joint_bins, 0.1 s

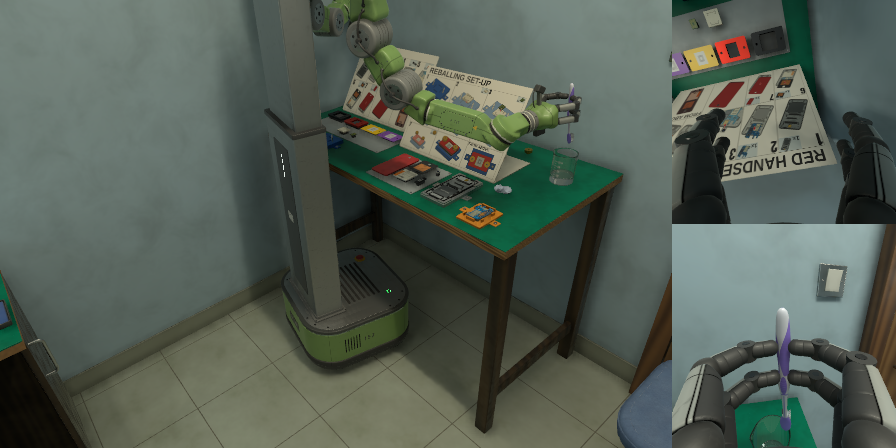R joints 60 -5 28 59 -100 75 144, 520 -520 1064, 99 4 10, 3 -100 6, 9, tips 18 -13 130, 18 12 130, -18 11 130, -18 -12 131. L joints 40 -33 90 61 105 165 -26, 353 428 1087, 0 0 -100, 1 100 0, 126, tips 18 74 147, 18 -74 147, -18 -74 147, -18 74 147. Torso joints 840. Base. Camera -604 -1481 1585, 31 78 -54, 90 -42 -8

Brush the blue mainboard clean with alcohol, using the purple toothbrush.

133 138 113 119 151 151 91 0 128 128 128 128 128 128 128 128 128 128 128 128 128 128 128 128 128 128 128 255 128 128 128 128 128 128 128 128 128 128 128 128 128 128 128 128
